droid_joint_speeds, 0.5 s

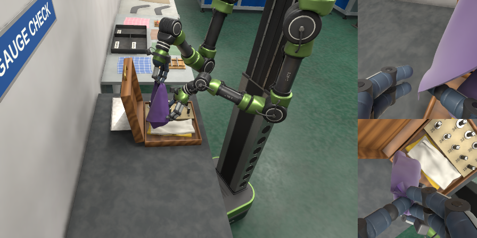R joints -13 8 134 12 -105 169, 456 -112 378, -2 -1 -100, -85 -53 2, 0, tips 0 -16 143, 12 -4 145, -12 -4 145. L joints -48 -10 113 -9 -58 120, 451 -27 218, 70 24 -67, 6 -96 -28, 12, tips 0 15 146, 12 -14 146, -12 -14 147. Torso joints 841. Base. Camera 882 783 1015, -39 -64 -66, -88 46 7

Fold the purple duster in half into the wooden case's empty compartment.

[0.00, 0.00, 0.00, 0.00, 0.00, 0.00, 1.00, 0.000, 0.000, 0.000, 0.000, 0.000, 0.000, 0.000, 0.000, 0.000, 0.00, 0.00, 0.00, 0.00, 0.00, 0.00, 1.00, 0.000, -0.018, 0.000, 0.000, 0.016, 0.000, 0.000, 0.016, 0.000, 0.000, 0.000, 0.000, 0.000]
